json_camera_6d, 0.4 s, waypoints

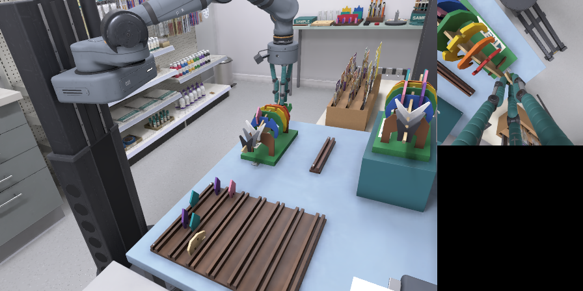R 226 -167 1092, 7 86 50, -86 -20 47, 18. Base. Camera 1342, -9 -86 -49
{"arm": {"position": [0.226, -0.167, 1.092], "rotation": [-0.510, 0.463, -0.725, -0.857, -0.201, 0.474], "gripper": 0.018}, "base": [0.000, 0.000, 0.000]}

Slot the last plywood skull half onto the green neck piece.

{"arm": {"position": [0.227, -0.172, 1.090], "rotation": [-0.509, 0.466, -0.724, -0.857, -0.198, 0.475], "gripper": 0.018}, "base": [0.000, 0.000, 0.000]}
